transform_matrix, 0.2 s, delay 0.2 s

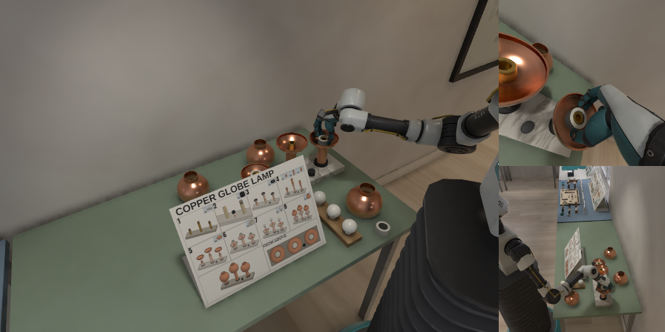R 428 -516 156, -1 -1 -100, 70 -72 0, 47, tips 15 16 124, 24 78 125, 6 78 125, -10 41 64, -22 39 58. Base. Camera 314 513 857, 30 -71 -64, -94 -35 -5
matrix: 0.716 0.698 -0.011 0.428 0.698 -0.716 -0.006 -0.516 -0.013 -0.003 -1.000 0.156; gripper: 0.047; thumb: 0.015 0.016 0.124; index: 0.024 0.078 0.125; middle: 0.006 0.078 0.125; ring: -0.010 0.041 0.064; little: -0.022 0.039 0.058
base: 0.000 0.000 0.000

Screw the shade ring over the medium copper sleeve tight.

matrix: 0.052 0.999 0.001 0.429 0.999 -0.052 0.003 -0.515 0.004 0.001 -1.000 0.157; gripper: 0.048; thumb: 0.015 0.015 0.124; ring: -0.010 0.040 0.066; little: -0.021 0.039 0.059
